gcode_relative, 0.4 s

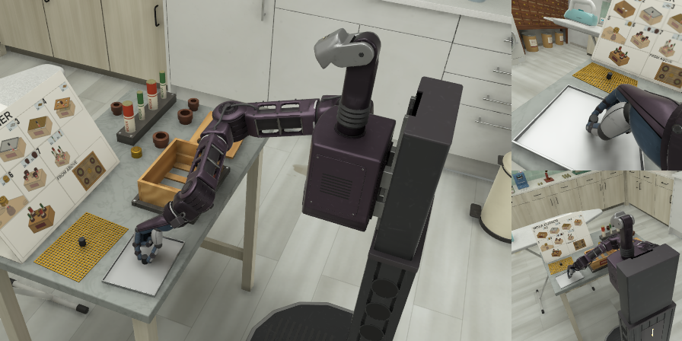R 431 255 19, -2 45 -89, 100 4 0, 4, tips 13 28 104, 13 51 105, 6 37 55, -8 34 50, -17 33 45. Base. Camera -91 988 996, 26 -73 -63, -93 -37 5

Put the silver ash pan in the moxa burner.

G91 G1 X0.1 Y-3.6 Z13.6 A0.0 B0.0 C0.0 S0.0
M100 (thumb) 1.0 0.7 -0.4
M100 (middle) 0.1 1.0 -1.0
M100 (ring) 0.1 0.9 -1.1
M100 (little) -0.4 1.0 -1.1
